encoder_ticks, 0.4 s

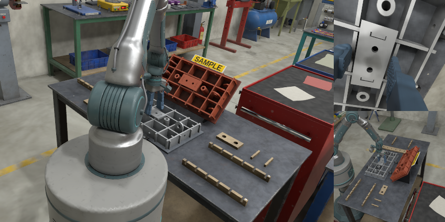R joints -16 35 118 4 31 -63, 463 136 63, -8 2 -100, -96 25 8, 62. Torso joints 255. Base. Camera -515 -387 692, 80 36 -49, 46 -88 12
1864,2442,3396,2099,2401,1332,62,255,0,0,2048

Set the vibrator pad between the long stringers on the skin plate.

1875,2331,3422,2088,2486,1333,75,255,0,0,2048
